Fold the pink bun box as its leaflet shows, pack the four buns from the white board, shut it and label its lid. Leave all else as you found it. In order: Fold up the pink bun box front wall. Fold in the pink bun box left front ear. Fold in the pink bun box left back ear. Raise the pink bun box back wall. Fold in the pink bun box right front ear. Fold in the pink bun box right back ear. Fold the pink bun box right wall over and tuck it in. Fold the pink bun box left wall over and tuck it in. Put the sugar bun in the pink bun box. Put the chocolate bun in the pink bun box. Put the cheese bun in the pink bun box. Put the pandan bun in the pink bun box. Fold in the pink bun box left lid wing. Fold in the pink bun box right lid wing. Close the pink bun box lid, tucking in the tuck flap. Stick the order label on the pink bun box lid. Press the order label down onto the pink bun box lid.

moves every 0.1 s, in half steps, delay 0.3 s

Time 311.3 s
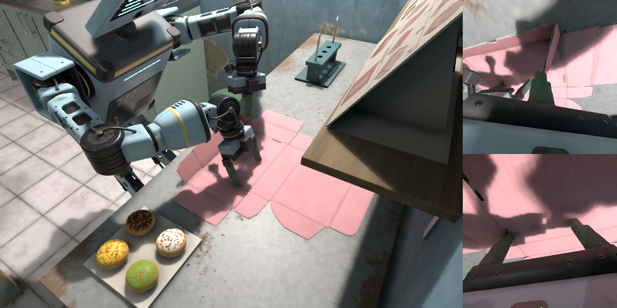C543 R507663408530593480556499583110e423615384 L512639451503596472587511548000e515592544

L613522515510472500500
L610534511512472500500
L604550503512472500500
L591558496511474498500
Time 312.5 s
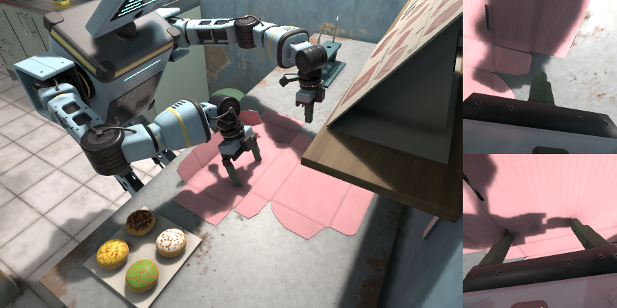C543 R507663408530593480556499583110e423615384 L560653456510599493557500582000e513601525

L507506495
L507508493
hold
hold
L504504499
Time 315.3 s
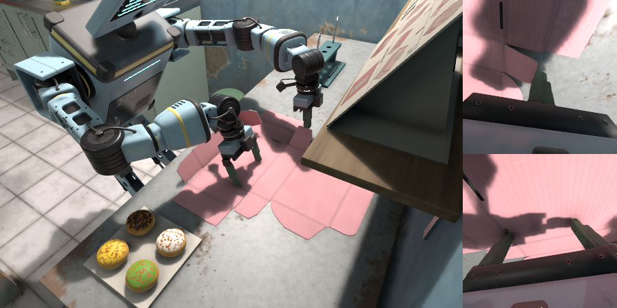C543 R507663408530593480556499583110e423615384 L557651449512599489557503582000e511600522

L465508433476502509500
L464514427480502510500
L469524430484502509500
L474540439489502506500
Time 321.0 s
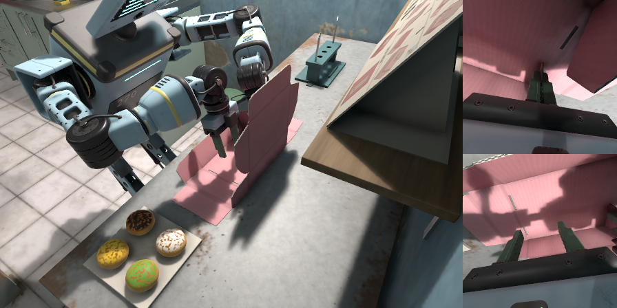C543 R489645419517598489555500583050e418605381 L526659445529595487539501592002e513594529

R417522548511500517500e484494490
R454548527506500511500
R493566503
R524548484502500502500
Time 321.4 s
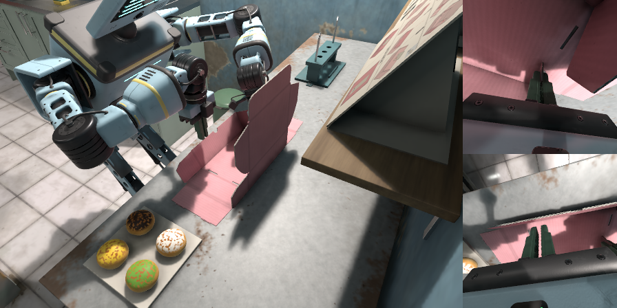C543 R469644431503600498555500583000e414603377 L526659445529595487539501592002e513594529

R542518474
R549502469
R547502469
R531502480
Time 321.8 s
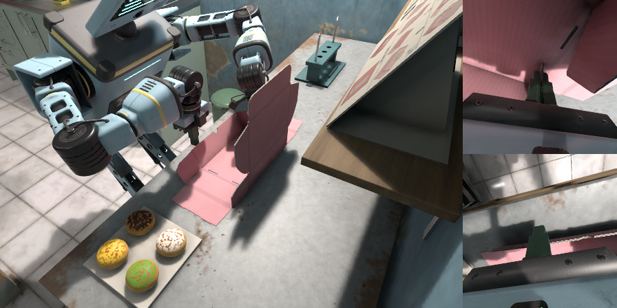C543 R468654431500600500555500583000e414608377 L526659445529595487539501592002e513594529

hold
R505502497
hold
R502502498 L500520500502500500506
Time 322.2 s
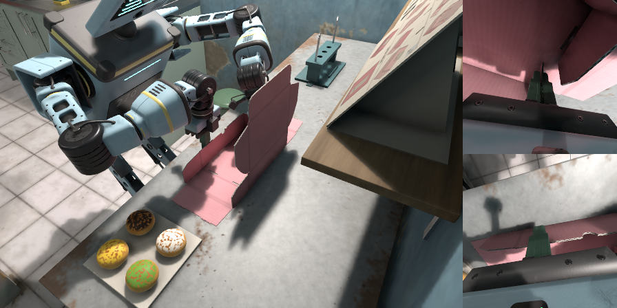C543 R476654426500600500555500583000e416608379 L526659445529595487539501592002e513594529

L496520497498498489500
L495520495493496476500
L495520495492498470500
L499518496492500470500
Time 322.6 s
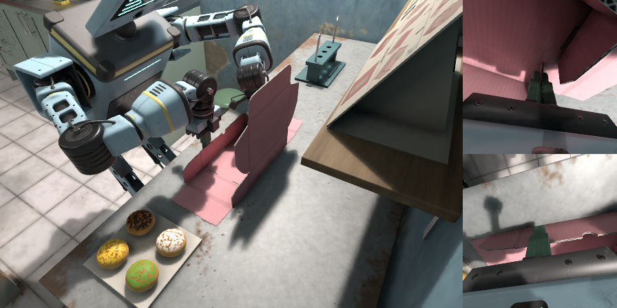C543 R476654426500600500555500583000e416608379 L526659445531594487538501592003e513593529

L500518498493500474500
L502518498494500478500
L502526500499502487500e497504487
R499502496502500500500e496496497 L500534500
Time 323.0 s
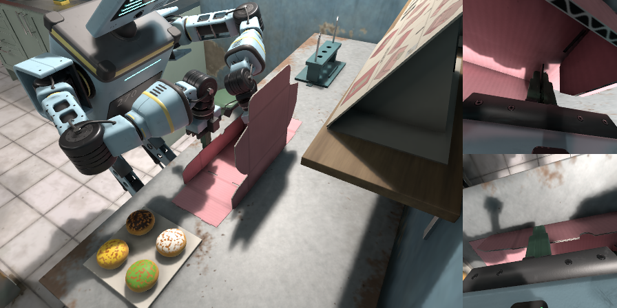C543 R476654426500600500555500583000e416608379 L526660444550584479537501593003e513593529

R481504484505500497500 L500536500
R462506468509500494500 L500540500502500500500
R443512451514500493500 L500536502
R434516442516500491500 L500532502
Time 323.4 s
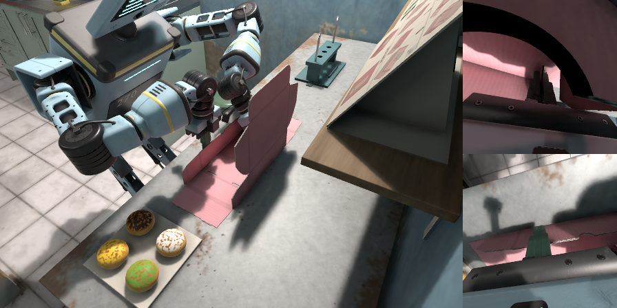C543 R475654425501600501555499583000e413608377 L526661444556580477537501593003e512592528

R439518438514500491500
R454516435512500492500
R500510433e450504486
R549504432504500501500e508496502
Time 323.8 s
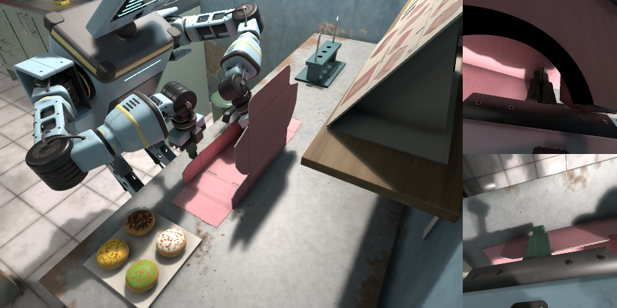C543 R462656415507599510555487583000e392613367 L527662444555580478537500593003e512592528

R581502453e554498515
R594502481e575500524
R593502515503500496500e580504529
R584502546510500492500e570506529
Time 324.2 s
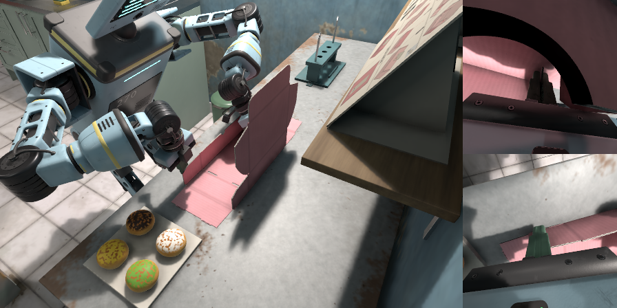C543 R465658401510598515555482582000e390614366 L526662444555580478537500593003e512592528

R561502572515500489500e547510522
R536502585515502489500e526512514
R506500579510502492500
R490500559505500497500
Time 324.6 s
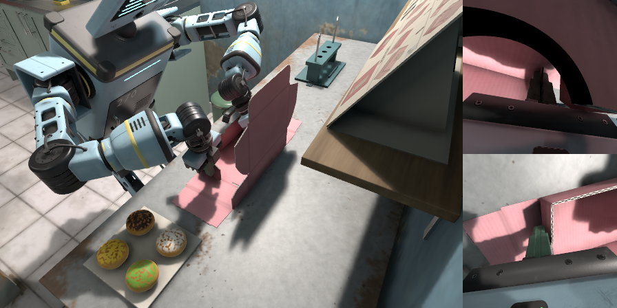C543 R483658407513597520554476581000e405615372 L526662444555580478537500593003e512592528

R490502531
hold
hold
R500476500497494495500 L500530502500500498492
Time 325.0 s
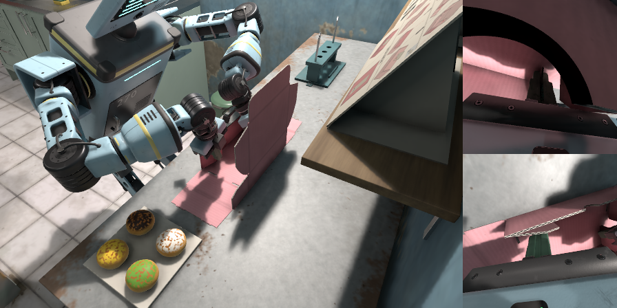C543 R484658422517595525553469579000e407616373 L526662444555580478537500593003e512593528

R496448499490488488500
R492432488486482481500
R490436469484480478500
R485448442484478478500
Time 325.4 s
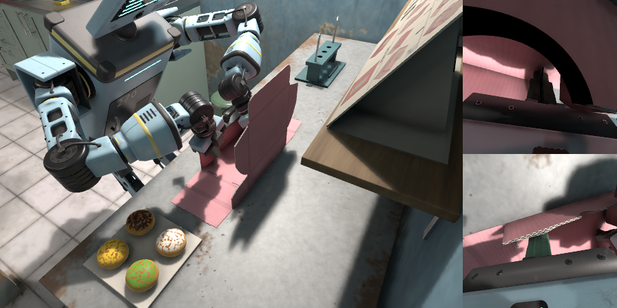C543 R483654422519595524550469581000e406614373 L526662444555580478537500593003e512592528

R482466419486478479500e430488471
R484488409486478479500e422500472
R489506406484478478500e427508479
R495520407483478476500
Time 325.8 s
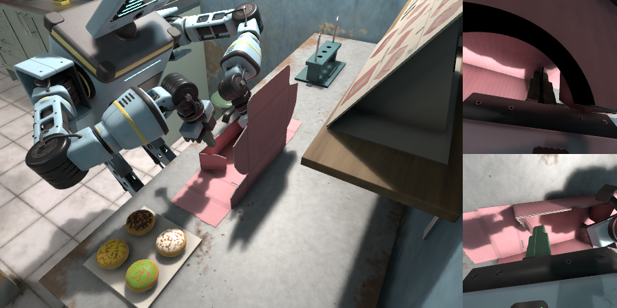C543 R480641414532593517532473591000e396609368 L526662443555580478538500593002e512593528

R501528406483478476500
R510534412484478478500
R523534419484480476500
R536542426483480476500
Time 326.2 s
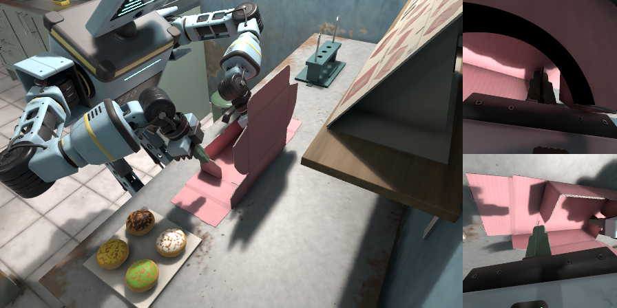C543 R478643394545588512512481597000e380613364 L526662443555580477538500593002e512592528

R545544430484478478500
R560540435487478483500
R574532446490478488500e553516509
R588520479495486493500
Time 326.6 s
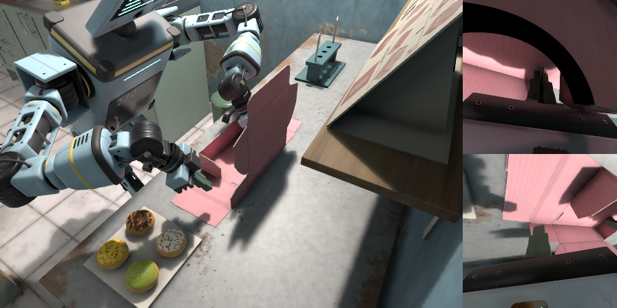C543 R483651376558581509494493600000e376619364 L526662443555580477538500593002e512592528

R595508514
R595504542
R578502549
R514502533502506502500
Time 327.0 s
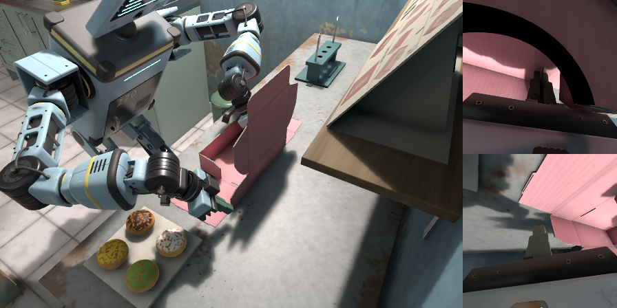C543 R498656368563577513481499598000e390622367 L526662443555580478538500593002e512592528

R443502517503514505500e447492479
R417502528508520510500e430486473
R426502554512526513500
R452504572511528517500
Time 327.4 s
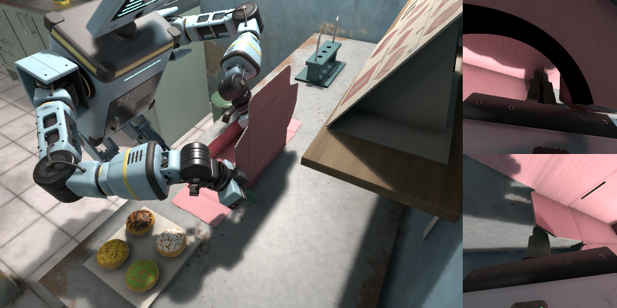C543 R507657376562577511484499599000e394622368 L526662444555580478537500593002e512592528

R476502577511530517500
R501502574513530517500
R523502566513530517500
R549502561513530517500
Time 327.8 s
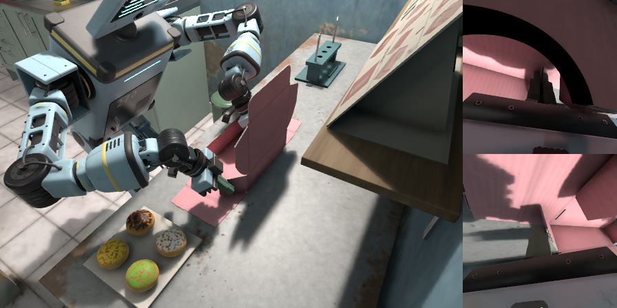C543 R493657388557582506503491600000e389620366 L526662444555580478537500593002e512593528

R565502550514528513500
R568502528511522506500e572492537
R562502509507514504500e553492531
R539502498504506501500
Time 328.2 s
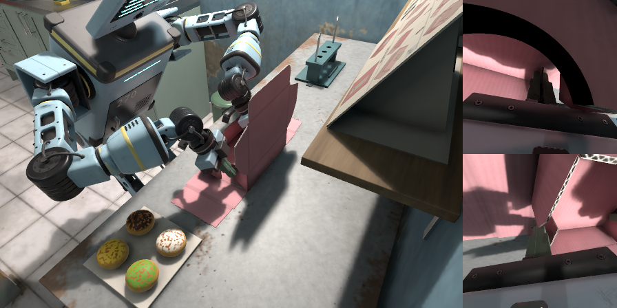C543 R499656402547588501527484595000e405619372 L526662444555580478537500593002e512593528

hold
R503502496
hold
hold
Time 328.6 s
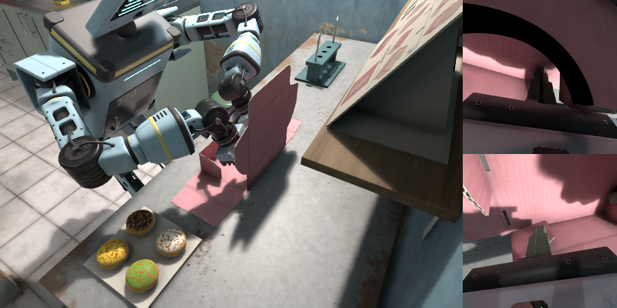C543 R509657405545589501536480591000e413618377 L526662444555580478537500593002e512592528

hold
R505504497
R505504495
hold
hold
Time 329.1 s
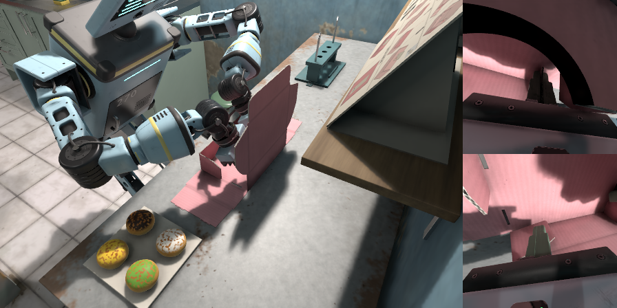C543 R509657405546589501536480591000e413618377 L526662444555580478537500593002e512592528

R489478504501502506500 L502530502499500496508
R472454508500504510500 L504530501
R451436498501506516500 L504530501497500495500
R435436478502506521500 L506530499495498493508
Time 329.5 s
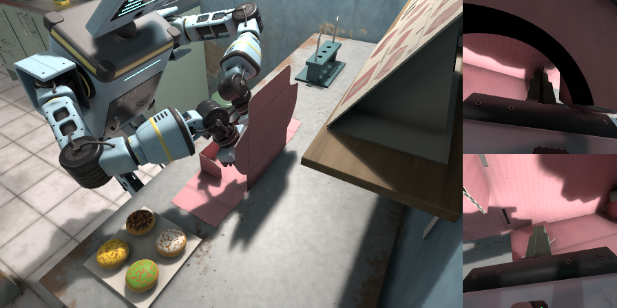C543 R509657404545589501536480591000e413617377 L526662444555580478537500593002e512592528

R426450454502506521500e458462475
R424474435502506521500e452472474
R426494421502508521500 L504530501497498495508
R432506416502508521500
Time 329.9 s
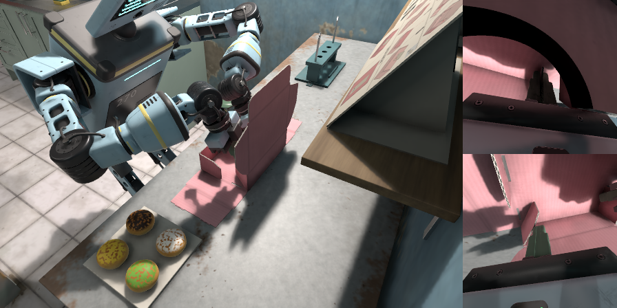C543 R497643402535594501542484589000e408609373 L526662443556580477538500593003e512593527

R434518413501506523500 L504530501
R438522414500506520500
R445538419501508523500
R453554429501508523500e481508492
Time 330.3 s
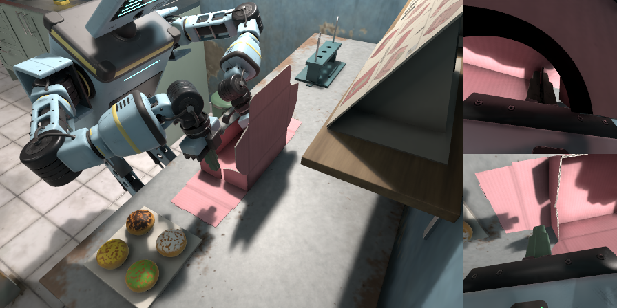C543 R481641386520598500549490587000e397608368 L527662443556580477538500593003e512593527

R469564451500506518500
R485558472500506512500
R497536487
R501514494499500504500
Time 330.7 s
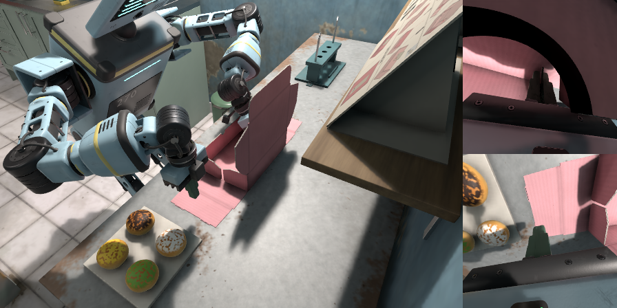C543 R469650370505600500555497584000e391611366 L527662443556580477538500593003e512593527

R502502498500500502500
hold
hold
R499524494 L504530501497498495492
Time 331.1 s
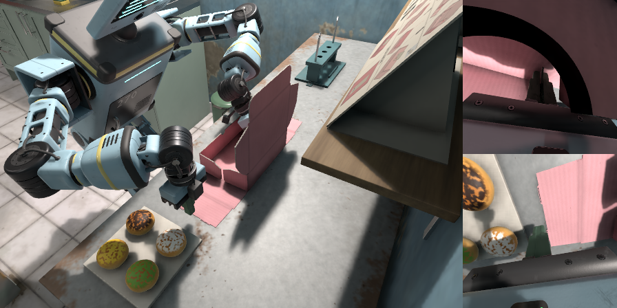C543 R467656367500600500556500583000e392612366 L527662443556580477538500593003e512593527

R496546491
R495550493
R503538496
R507522504500498500500
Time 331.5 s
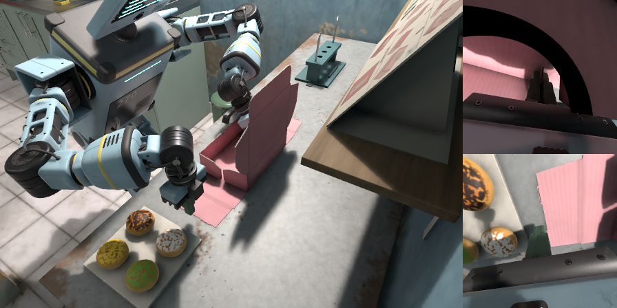C543 R467659367500600500556500583000e391614366 L527662443556580477537500593003e512593527

R512508511
R515508517
R516508520
hold
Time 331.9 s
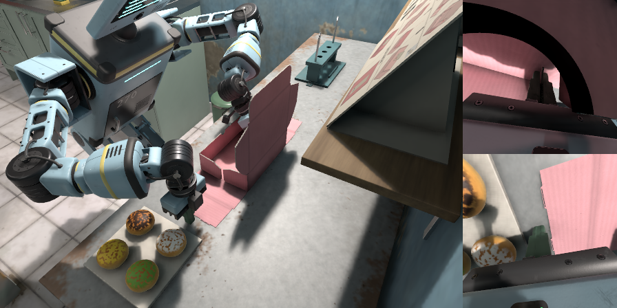C543 R466665367500600499556500583000e390616366 L527662443556580477537500593002e512593527

R509508508
hold
hold
R510496510
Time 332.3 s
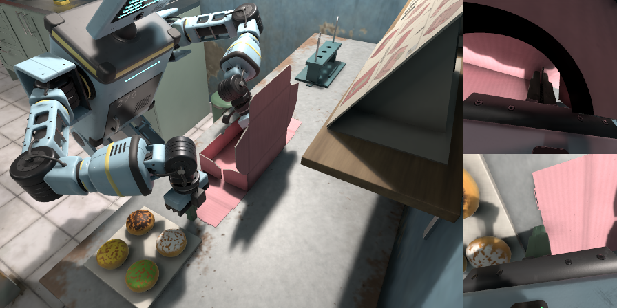C543 R468665369500600499556501583000e392616367 L527662443556580477537500593002e512593527

R512484511504500499500
R513468515512498492500e496486499
R516460520521498486500e484488497
R521464527528498481500e489496496
R526474534529498479500
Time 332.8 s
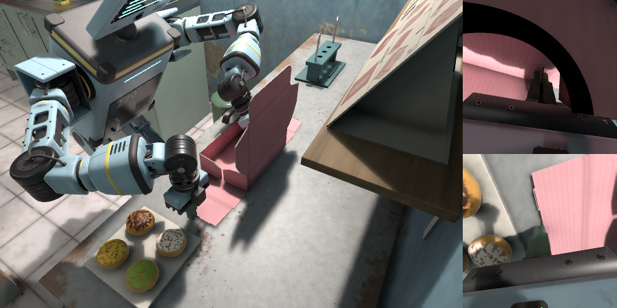C543 R468662369501600501556498583000e392615367 L527662443556580478537500593002e512593528

R530482541525498479500
R535490548517498477512
R532488543499500475500
R526472532483504476527
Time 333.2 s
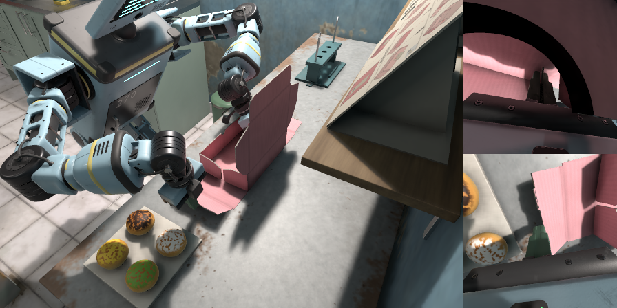C543 R471654373515597519554476580000e388615366 L527662443556580478537500593002e512593528

R526460530473506480500
R528456532471506482530
R532458541471506482500
R537466550471506482518
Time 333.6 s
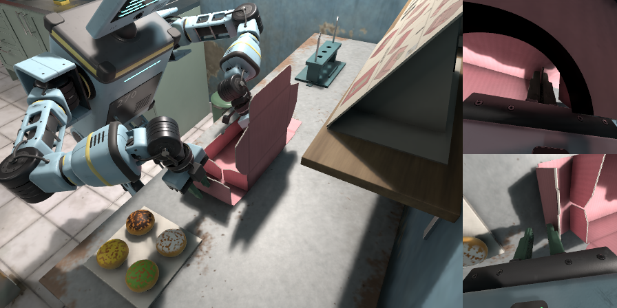C543 R477649381531595509552475582034e386614365 L527662443556579478537500593002e512593527

R540484561473504480500e540486512
R542502566476504479500e544490515
R538522561479502481500
R532540554484502489500
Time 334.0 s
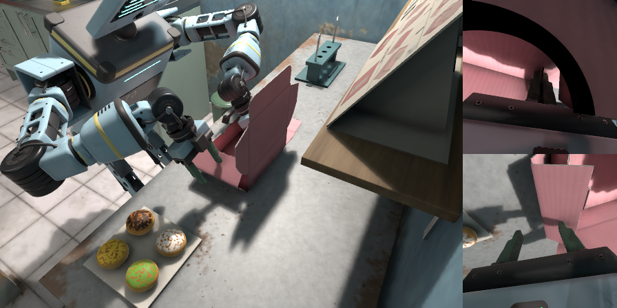C543 R484641392545589487553486584066e392610367 L527662443556579478537500593002e512593527

R518554530486502499500
R505560507486504507500
R497560493490504508500
R495556487493504507460
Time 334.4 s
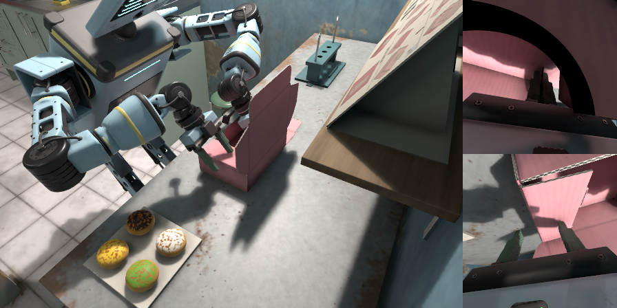C543 R490647403552581474553492584066e401613370 L527662443556580478537500593002e512593527

R490556481494504509460
R488550477496502509460
R499526487500500502460
R499526487497502504468e495502497
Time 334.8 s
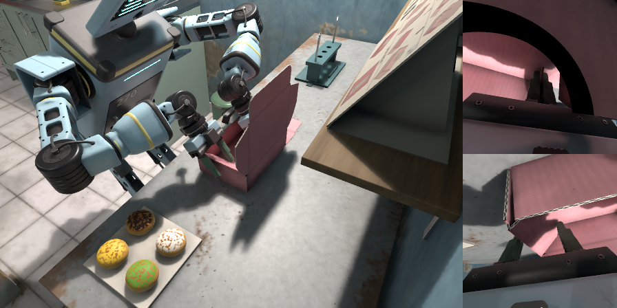C543 R489658403549582469556499583045e403617371 L527662443556579478537500593002e512593527

R499526487497502504500
R500530490
hold
hold
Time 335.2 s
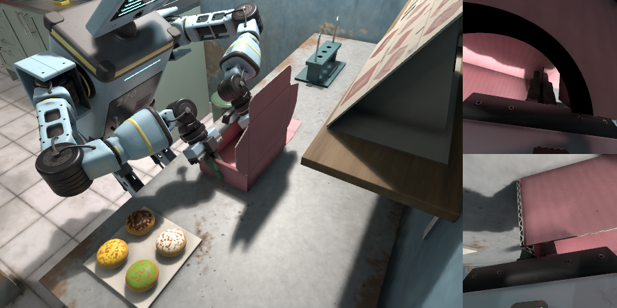C543 R489660402549581468556499583009e402617371 L527662443556579478537500593002e512593527

hold
hold
hold
hold
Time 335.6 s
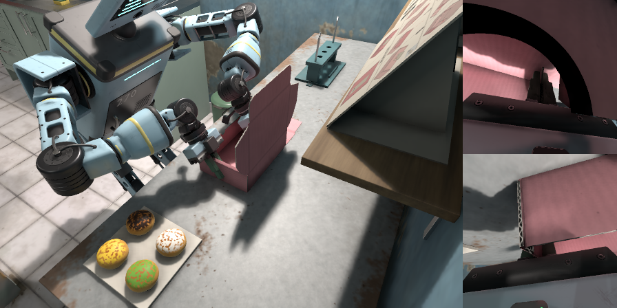C543 R489660402548581467556500583009e403617371 L527662443556579478537500593002e512593527

hold
R502532492502498502506
R502536492
R503544495
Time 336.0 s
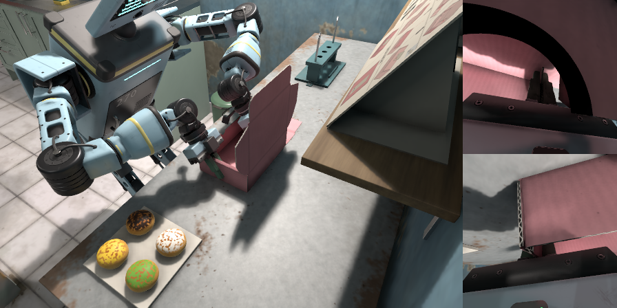C543 R489660402548581467556500583009e403617371 L527662443556579477537500593002e512593527

R505548497
R507554497
hold
R507550497
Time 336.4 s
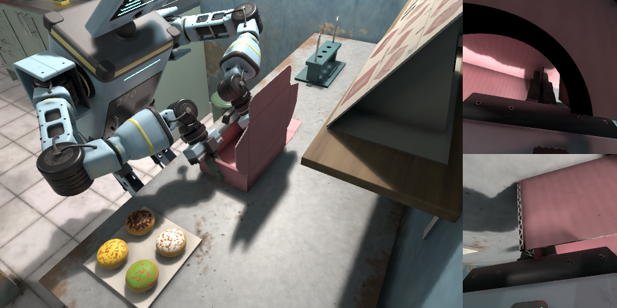C543 R489661402548581467556500583009e403618371 L527662443556579477537500593002e512593527

R507550497500498500506
hold
hold
hold
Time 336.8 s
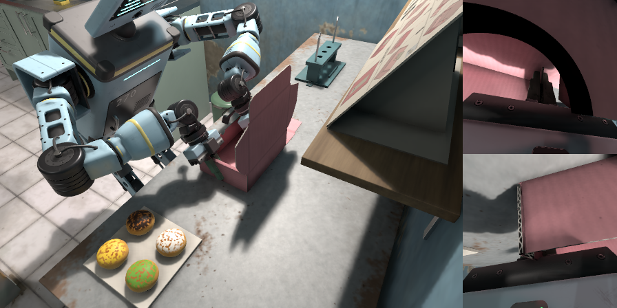C543 R488661402547582468556500583010e403618371 L527662443556579477537500593002e512593527

hold
hold
R509550498
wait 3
R507530495498498498510
R507514495498498498507
R507508493
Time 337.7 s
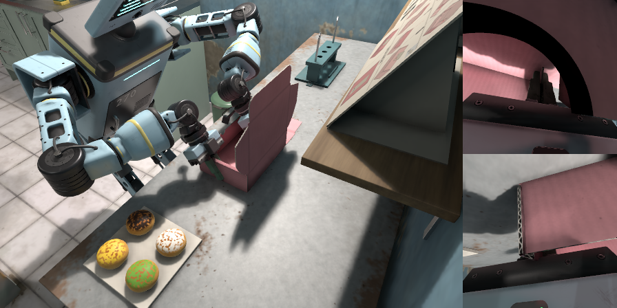C543 R488662402547583468556500583009e403618371 L527662443556579477537500593002e512593527

hold
hold
hold
hold
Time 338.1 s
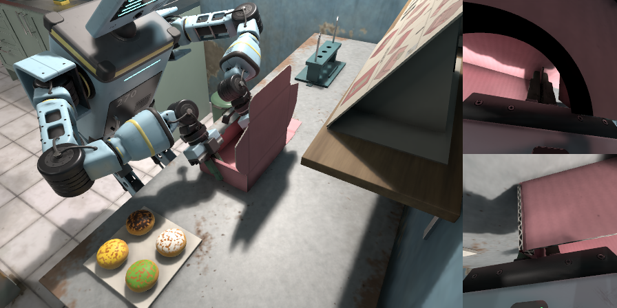C543 R488661402547583469555499583016e403618371 L527662443556579478537500593002e512593527

L506530499497502495508
L506530499497502493500
L509528498495500493500
L509528498493500493508
hold
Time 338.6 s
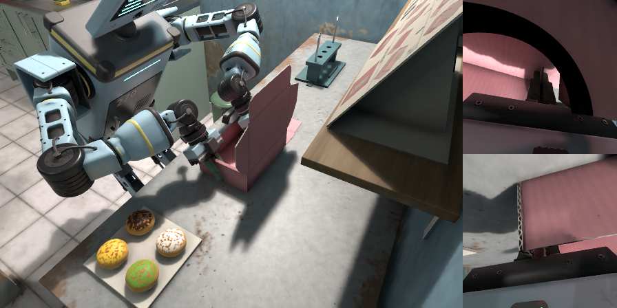C543 R489661402548582469555499583016e403618371 L527662443557579478537500593003e512593527

hold
hold
R506514493498502500484 L509530498495500495490
hold
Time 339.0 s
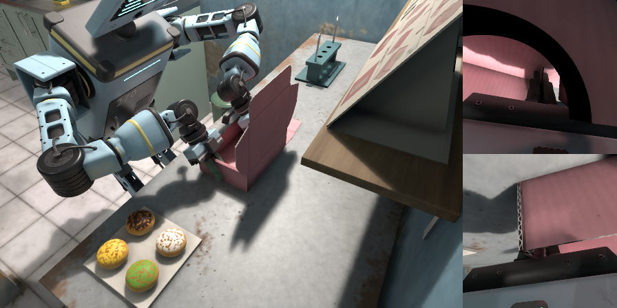C543 R489661402548582469555499583016e403618371 L527662443557579477537500593003e512593527

hold
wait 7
R507524495500500498506
R505534495
R505544495
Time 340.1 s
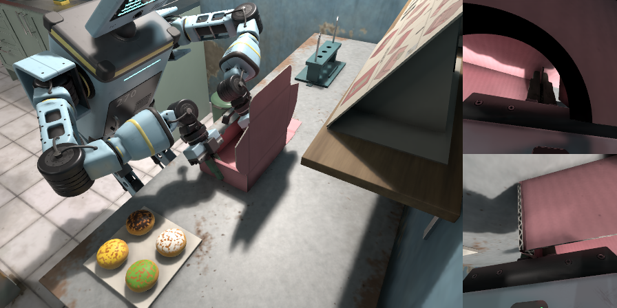C543 R488661402547582468556500583009e403618371 L527662443557579477537500593002e512593527

R505552495
R505554495500498500506e494518499
hold
hold
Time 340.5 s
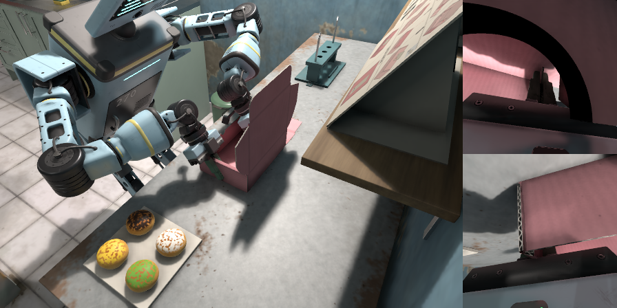C543 R488661402547582468556500583010e403619371 L527662443557579477537500593002e512593527

hold
hold
R506530493498498498510
R506514493496498497507
